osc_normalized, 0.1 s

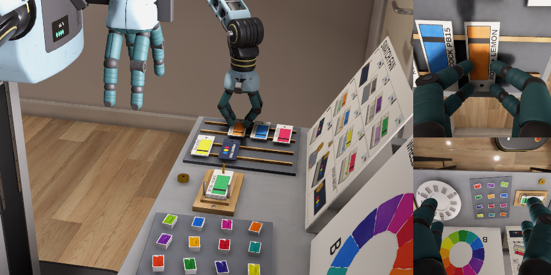R 365 -348 320, 0 0 -100, 0 100 0, 112, tips 19 -66 131, 19 66 131, -19 66 131, -19 -66 131. L 472 195 31, 0 0 -100, -100 2 0, 21, tips 19 18 131, 19 -19 131, -19 -19 131, -19 19 131. Base. Camera 579 -1092 611, -13 89 -44, 99 16 3

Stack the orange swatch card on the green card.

[0.002, 0.000, -0.001, 0.000, 0.000, 0.000, -1.00, 0.000, 0.000, 0.000, 0.000, 0.000, 0.000, 0.000, 0.000, 0.000, 0.000, 0.000, 0.000, 0.000, -0.030, 0.044, 0.000, 0.000, 0.000, 0.88, 0.000, -0.007, -0.006, 0.000, 0.012, -0.012, 0.000, 0.012, -0.012, 0.000, -0.013, -0.012, 0.000, 0.000, 0.000]
